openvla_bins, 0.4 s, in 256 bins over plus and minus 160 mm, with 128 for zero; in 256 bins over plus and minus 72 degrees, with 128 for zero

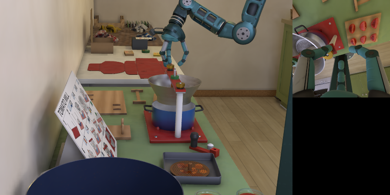R 109 -149 1747, -3 96 29, 71 -19 68, 51, tips 0 -37 153, 28 16 152, -28 16 152. Base. Camera 1356, 2 -96 -30

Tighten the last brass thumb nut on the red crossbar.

149 131 121 128 128 128 79 128 130 127 128 128 128 128 128 128 128 128 128
